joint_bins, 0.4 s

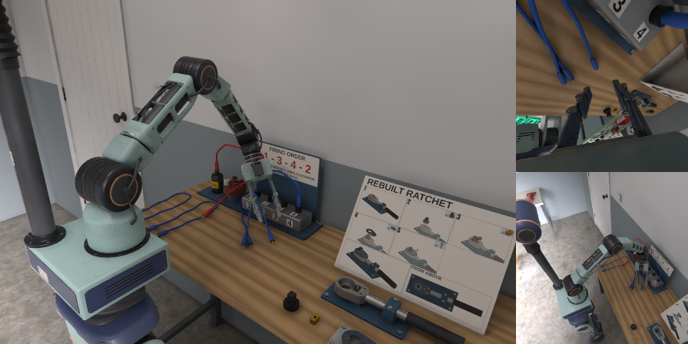R joints -6 51 3 87 -35 65 -19, 534 -62 108, -18 -51 -84, 78 -60 20, 50. Torso joints 451. Base. Camera -338 -742 737, 70 59 -40, 65 -76 1

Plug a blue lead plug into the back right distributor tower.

128 141 126 124 126 116 133 63 128 128 128 128
